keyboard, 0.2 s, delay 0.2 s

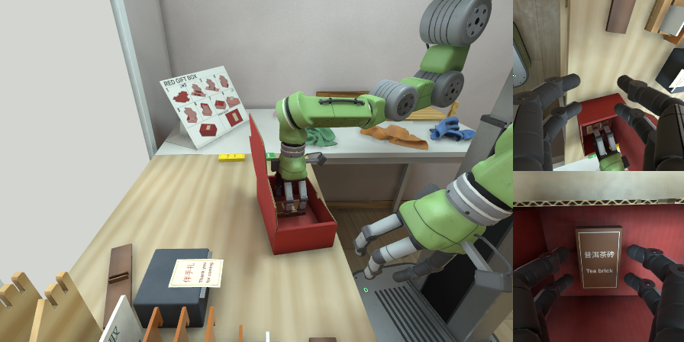R 87 440 576, 0 100 0, 18 0 -98, 62, tips 18 -39 146, 18 39 146, -18 39 146, -18 -39 146. L 192 330 273, -38 90 20, -92 -35 -17, 40, tips 18 28 147, 18 -28 147, -18 -28 147, -18 28 146. Base. Camera 1258, 0 51 86, 100 1 0

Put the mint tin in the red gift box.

R> d3 r33 w15
